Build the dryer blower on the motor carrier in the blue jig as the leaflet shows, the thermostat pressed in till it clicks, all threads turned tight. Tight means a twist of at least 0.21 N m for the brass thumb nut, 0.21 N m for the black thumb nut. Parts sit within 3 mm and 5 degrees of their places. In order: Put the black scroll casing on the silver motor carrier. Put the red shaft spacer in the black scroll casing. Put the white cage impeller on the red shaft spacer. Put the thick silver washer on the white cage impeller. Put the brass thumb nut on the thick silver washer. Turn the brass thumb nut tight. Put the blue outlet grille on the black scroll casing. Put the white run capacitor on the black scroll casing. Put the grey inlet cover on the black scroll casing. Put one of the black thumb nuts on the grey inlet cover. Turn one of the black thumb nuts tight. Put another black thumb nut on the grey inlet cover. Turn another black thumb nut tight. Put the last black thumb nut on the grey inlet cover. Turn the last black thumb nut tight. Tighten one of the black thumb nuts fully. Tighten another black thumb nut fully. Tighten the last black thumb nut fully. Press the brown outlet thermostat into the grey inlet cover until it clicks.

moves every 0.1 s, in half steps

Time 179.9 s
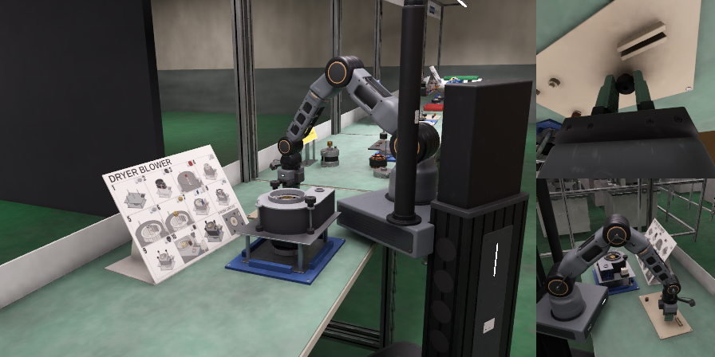C515 R518632663500600500565500576026e560517627

R500468500
R500442496500496500500
R500420489500490500500
R496406478500480500500
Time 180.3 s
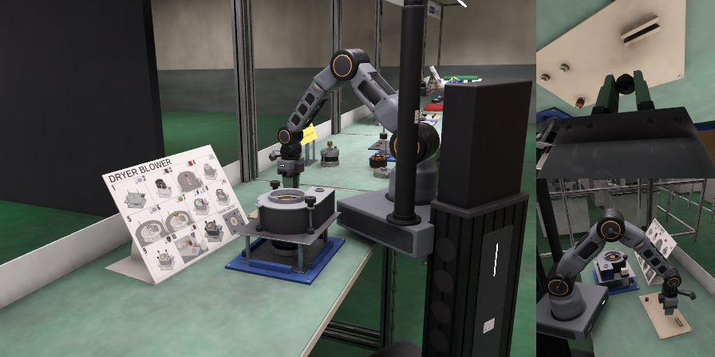C515 R518621662500600500562500578026e565511623

R492402464500468500500
R489410446499452498500
R486420428499436498500
R481436415500424500500
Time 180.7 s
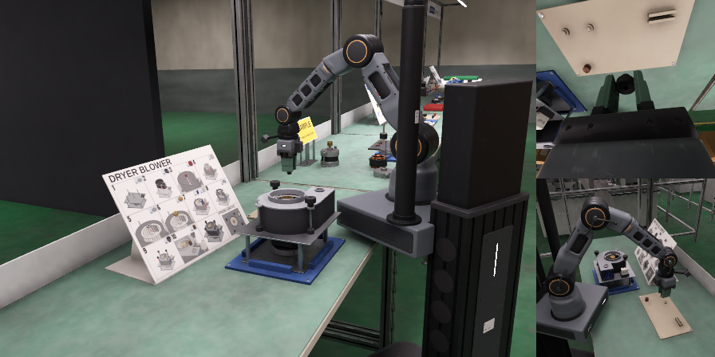C515 R516601651500600500532500595026e572501612

R479450405500414500500
R479464399499408498500
R478472397499406498500
R478476395498404501500
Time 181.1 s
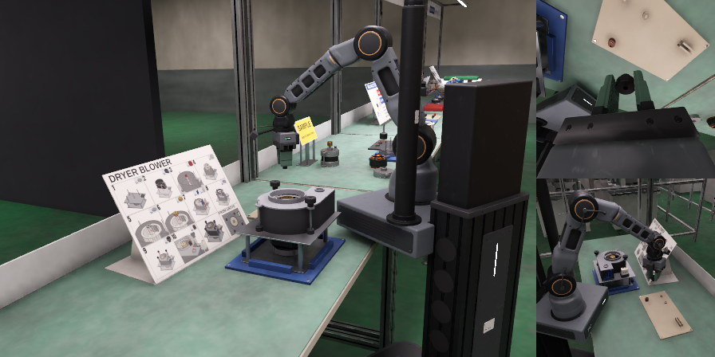C515 R511592630501600501466500594026e577496601

R478478395498404501500
R478478395500404500500
R477478393500402500500
R477478393499402498500
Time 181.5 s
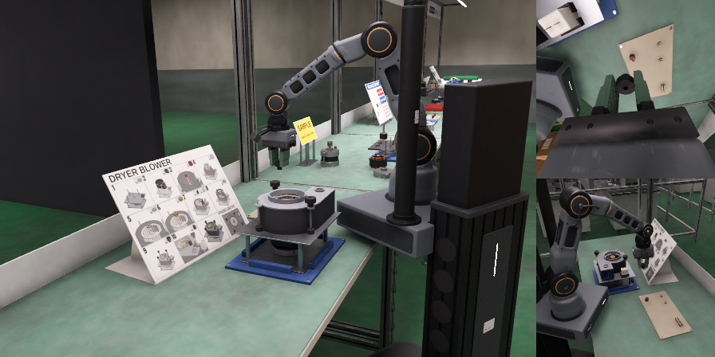C515 R506587607500600501413500549026e579495594

R479478392499404498500
R478478395498404501500
R478478395498404501500
R477478393499404498500
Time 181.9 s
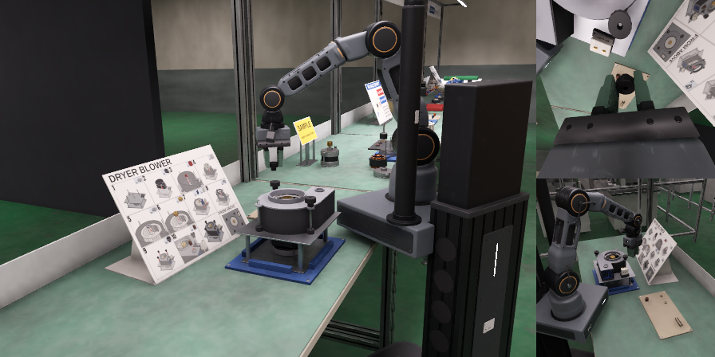C515 R501582584500600501402500478026e578495588

R478478395499404498500
R478476395498404501500
R478476395498404501500
R477478393500402500500
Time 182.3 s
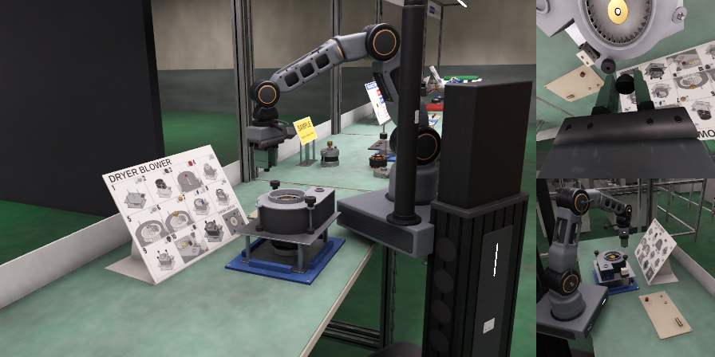C515 R497577562501600501441501419026e574497581

R476484396500406500500
R480508407497416499500
R483534425497430499500
R488550453498456501500
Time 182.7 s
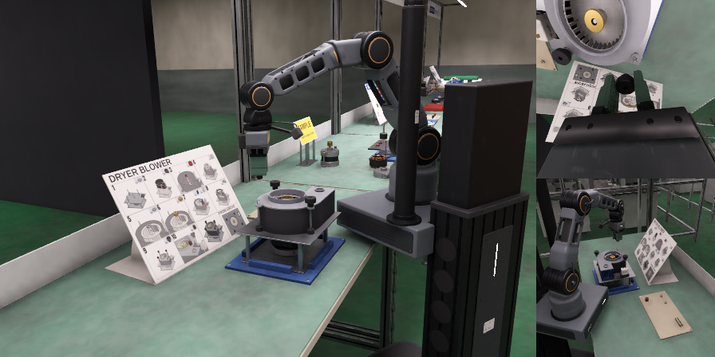C515 R492578542501600501500501400026e567502573

R494550479500482500500
R500534496500496500500
R500516500
R501506502
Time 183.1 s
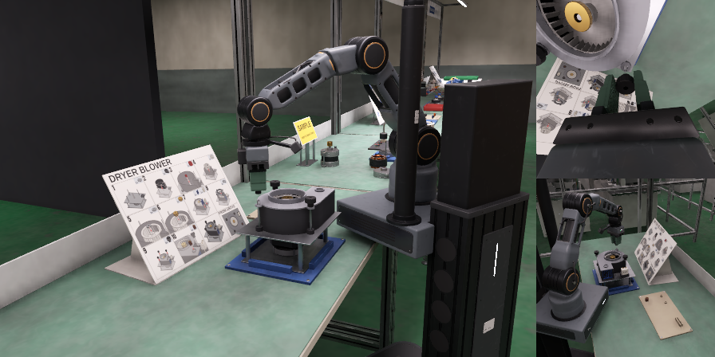C515 R492585539501600501508501400026e564505570

hold
hold
hold
R500498500
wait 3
R498508501
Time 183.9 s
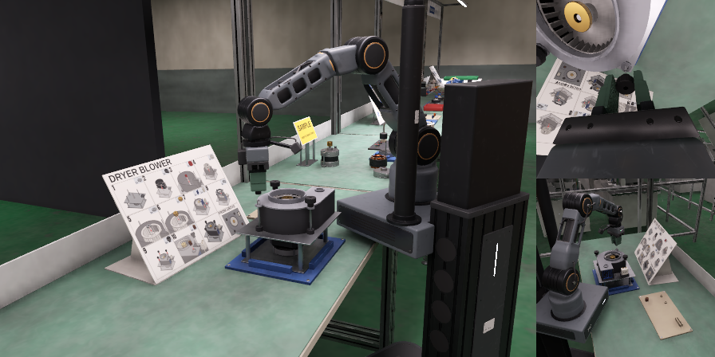C515 R492586539501600501508501400026e564505570

R498516501
R498520501
R500518500
R500516500
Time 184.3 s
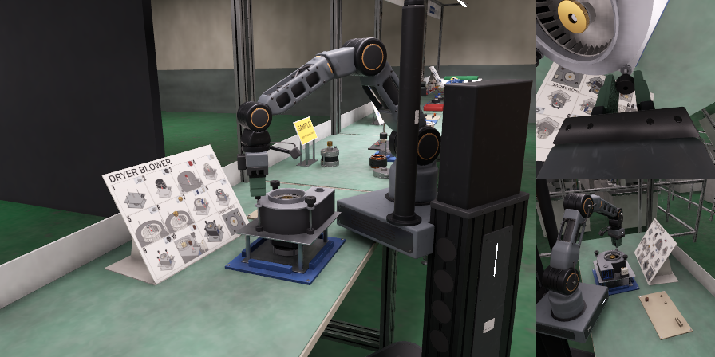C515 R491589539501600501508501400026e563506570

R500514500
R501514502
R500516500
hold
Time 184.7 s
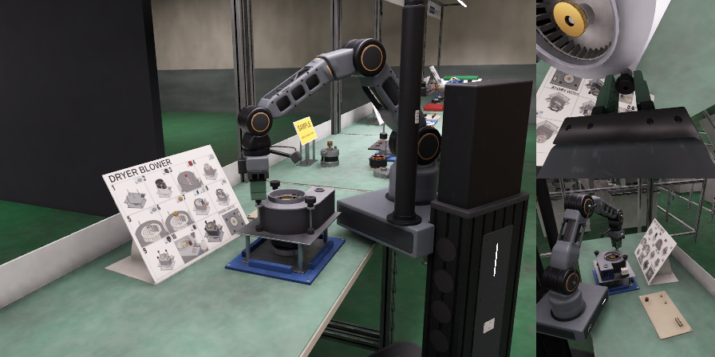C515 R492592539501600501508501400026e562506570

hold
hold
hold
R498502501501550502500
R498502501501598502500
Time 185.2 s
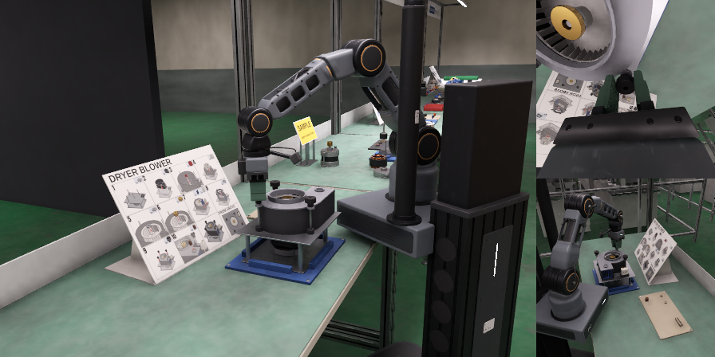C515 R492592539501600501494501400026e562506570

R498502501501616502500
R498502501501618502500
R498502501501618502500
R498502501500618500500
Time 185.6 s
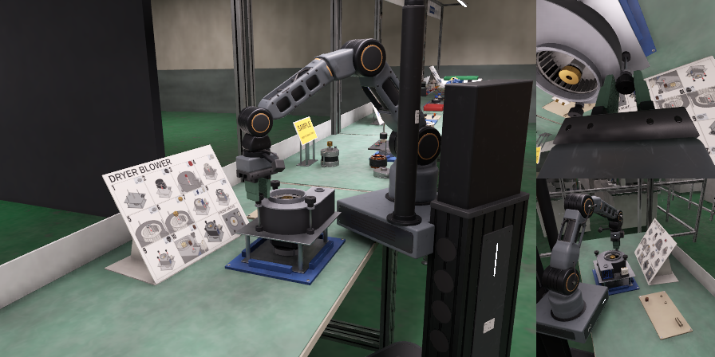C515 R492592539501600501420501440026e562506570

R498502501500618500500
R498502501501618502500
R498502501500618500500
R498502501500618500500
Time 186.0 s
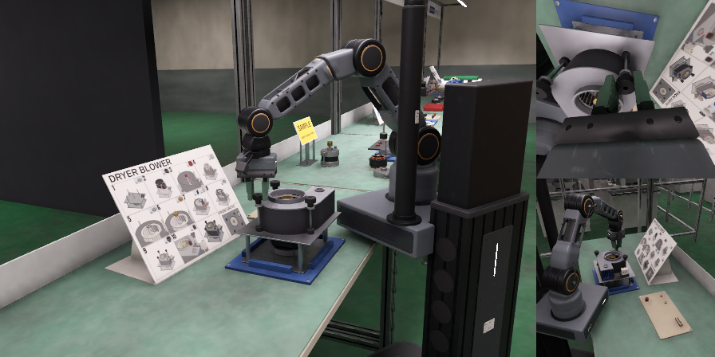C515 R492592539501600501403501524026e562506570

R498502501500620500500
R498502501500620500500
R498502501500618500500
R498502501500618500500
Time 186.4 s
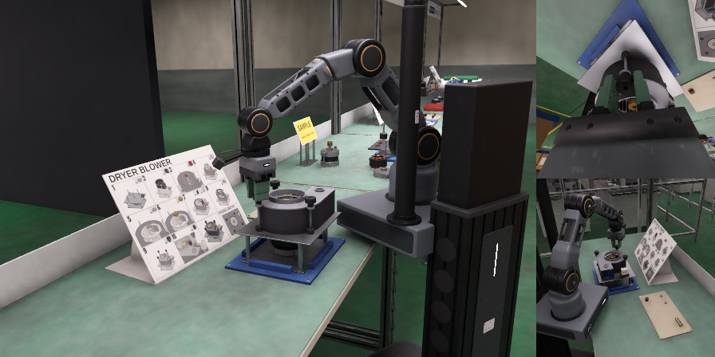C515 R491592539501600501456500590026e562506570

R500502500500620500500
R500502500500620500500
R500502500500618500500
R500502500500618500500
